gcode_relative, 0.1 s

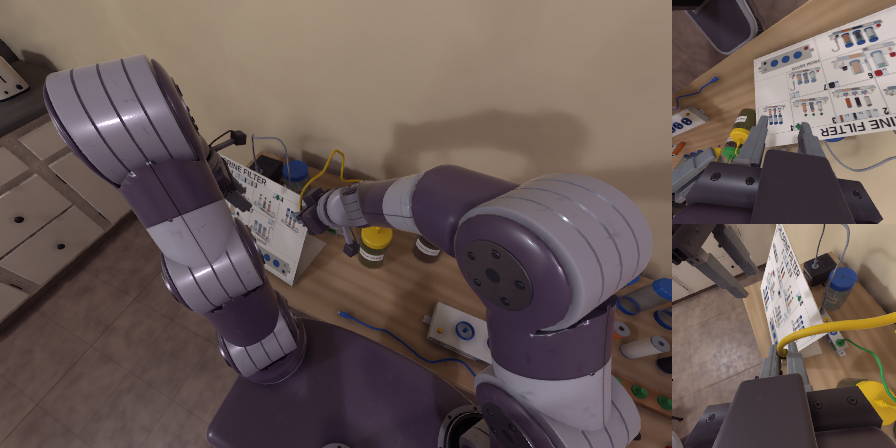R 316 262 329, 18 69 -70, 97 -25 0, 13. L 300 422 325, 25 -18 -95, 62 79 1, 44. Base. Camera -3 27 828, 53 25 -81, 42 -91 0

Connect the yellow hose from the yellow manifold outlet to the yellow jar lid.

T1 G91 G1 X1.7 Y1.7 Z-0.7 A-0.1 B0.2 C0.0 S0.5
T2 G91 G1 X1.7 Y1.6 Z-1.0
M100 (base) 20.6 14.7 0.0
